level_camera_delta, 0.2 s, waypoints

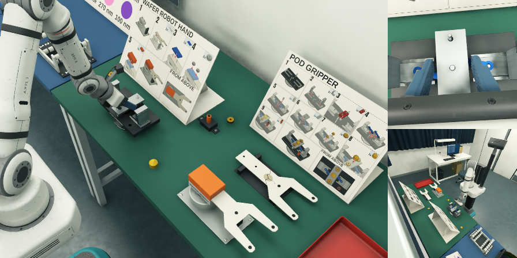R -233 1057 1027, 44 81 38, 66 0 -75, 51. Base. Camera 1142, 0 76 65, 100 0 0

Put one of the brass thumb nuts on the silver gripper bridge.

R500489501500500500507
